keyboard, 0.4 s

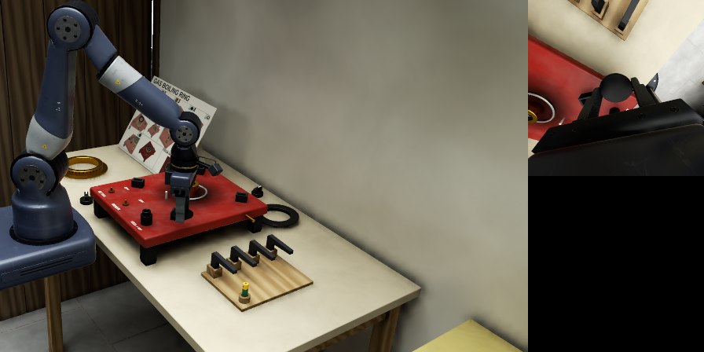R -140 716 1342, 0 100 -1, -6 -1 -100, 55. Base. Camera 870, 4 41 91, 100 -9 0

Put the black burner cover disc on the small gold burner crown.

> a3 r22 w111 q9 x5
